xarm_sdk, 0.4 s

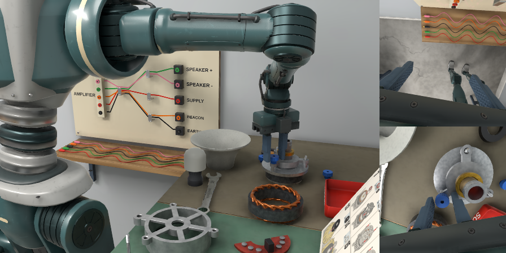R 396 -427 82, 0 0 -100, 79 -62 0, 33. L 443 372 251, 0 0 -100, 0 -100 0, 110. Base. Camera -543 -737 481, 81 49 -31, 51 -86 -2
right.set_servo_cartesian([395.6, -427.2, 81.6, 179.8, 0.0, 52.0])
right.set_gripper_position(259)
left.set_servo_cartesian([442.5, 371.7, 251.2, 180.0, 0.0, 0.0])
left.set_gripper_position(850)
base.move(0.0, 0.0, 0.0)

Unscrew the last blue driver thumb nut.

right.set_servo_cartesian([395.1, -426.3, 81.4, 179.8, -0.2, -5.4])
left.set_servo_cartesian([442.4, 371.8, 250.9, 180.0, 0.0, 0.0])
